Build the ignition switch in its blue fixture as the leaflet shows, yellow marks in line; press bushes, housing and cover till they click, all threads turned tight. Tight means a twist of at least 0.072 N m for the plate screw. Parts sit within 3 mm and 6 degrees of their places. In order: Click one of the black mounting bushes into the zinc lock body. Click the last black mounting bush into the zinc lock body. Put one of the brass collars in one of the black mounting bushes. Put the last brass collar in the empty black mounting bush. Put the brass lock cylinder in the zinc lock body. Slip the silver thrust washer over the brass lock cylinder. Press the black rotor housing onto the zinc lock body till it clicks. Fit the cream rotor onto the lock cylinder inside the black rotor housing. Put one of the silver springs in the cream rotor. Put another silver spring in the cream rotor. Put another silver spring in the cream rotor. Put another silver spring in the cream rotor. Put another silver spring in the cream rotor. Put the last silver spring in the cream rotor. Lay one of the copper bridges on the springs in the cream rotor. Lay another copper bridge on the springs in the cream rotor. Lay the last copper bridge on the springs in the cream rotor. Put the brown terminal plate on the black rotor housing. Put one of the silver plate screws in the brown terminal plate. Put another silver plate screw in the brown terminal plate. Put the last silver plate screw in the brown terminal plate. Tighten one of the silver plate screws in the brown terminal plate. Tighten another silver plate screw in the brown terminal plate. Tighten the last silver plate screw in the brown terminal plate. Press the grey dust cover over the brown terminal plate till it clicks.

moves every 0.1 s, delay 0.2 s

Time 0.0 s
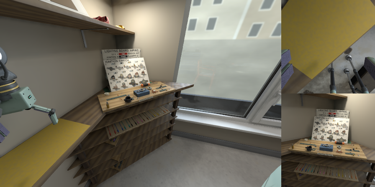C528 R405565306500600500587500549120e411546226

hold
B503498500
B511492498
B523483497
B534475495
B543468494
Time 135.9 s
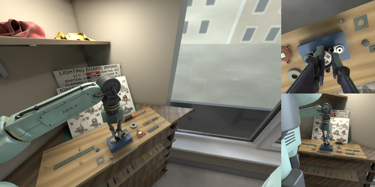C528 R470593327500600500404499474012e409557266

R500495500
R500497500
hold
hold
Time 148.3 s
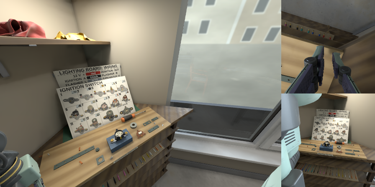C528 R421602272501600500439501421015e426559183

R499501500
hold
hold
R500501501
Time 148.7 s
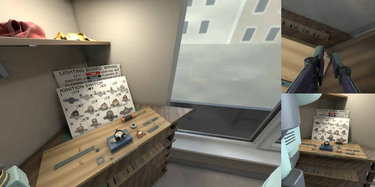C528 R417605268500600500443500418015e429561180

R499502502
R499504502499500501500
R500506502
R500508501
R500508501
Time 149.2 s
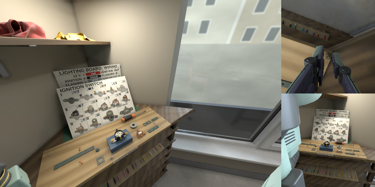C528 R417606269499600500443499418015e428561181

R500507500
R500506500
hold
R500502500
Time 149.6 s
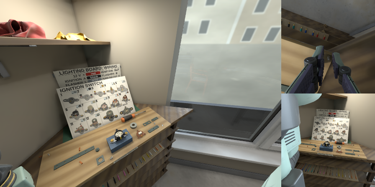C528 R417609269499600499443499418015e427562181

hold
R500500500500500500485
hold
hold
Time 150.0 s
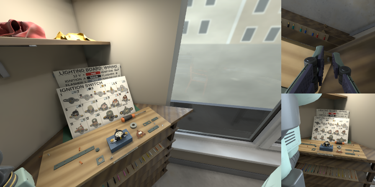C528 R417610269499600499443499418015e427563181

hold
hold
hold
hold
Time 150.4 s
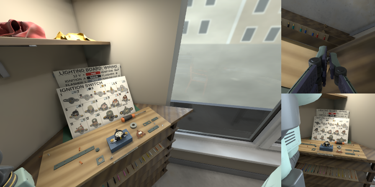C528 R417610269499600499443499418004e427562181

hold
R500500500500500500507
hold
hold
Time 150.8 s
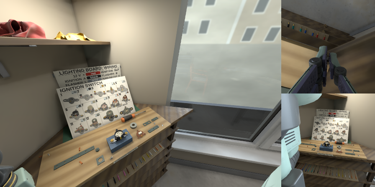C528 R417610269499600499443499418003e427562181

hold
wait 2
R500490500e502493501
R503478502e502487503
R512467512e498477512
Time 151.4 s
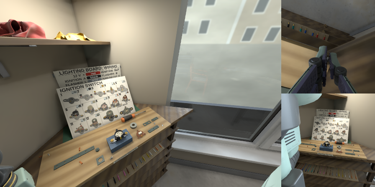C528 R417610269499600499443499418004e427562181

R523463524e492471523
R535465537e487465536
R543472544500500499500e477477547
R547484547e471487556
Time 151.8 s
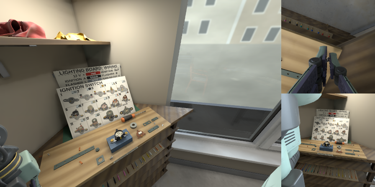C528 R423596276498600499443499418004e426554186

R548494548e468497564
R549500549e470500571
R549501549501500499500e479497573
R548501548e486496575
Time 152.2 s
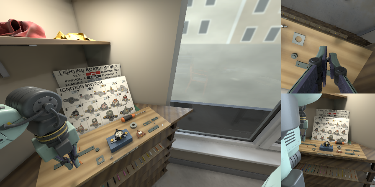C528 R442590295499600499443498418004e416546208

R547500547e492500577
R547500548e498502579
R545502546501500499500e503509577
R537502537e507507560
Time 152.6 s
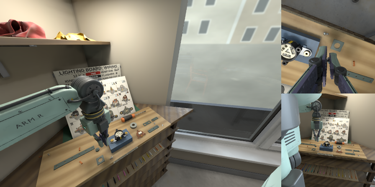C528 R462590314499600499443499418004e410545239

R526503526
R514502514
hold
hold
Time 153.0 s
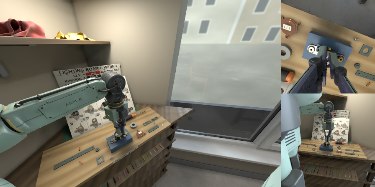C528 R475591328500600499443499418004e413546264

hold
hold
R500504500
R500507500501500499500
R500509500
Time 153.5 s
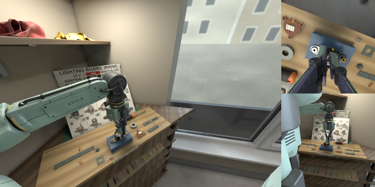C528 R476591328500600500443500418004e413546265

R500509500
R500507500
R500504500
hold
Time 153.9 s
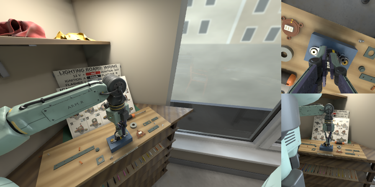C528 R476594328501600501443501418004e412548265

hold
hold
R500500500500500500510
R500500500500500500506
hold
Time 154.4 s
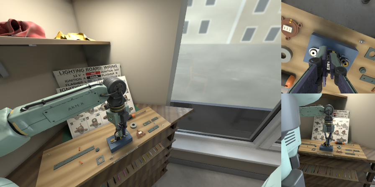C528 R476595328501600501443501418004e412548265

hold
R500498500
R500494500
R500491500499500501500e504492501
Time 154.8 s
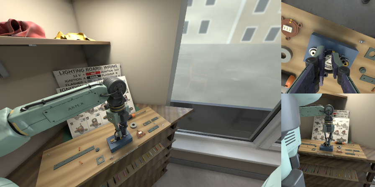C528 R476595328501600501443501418012e412549265

R500490500e504491500
R500491500
R500493500
R500495500
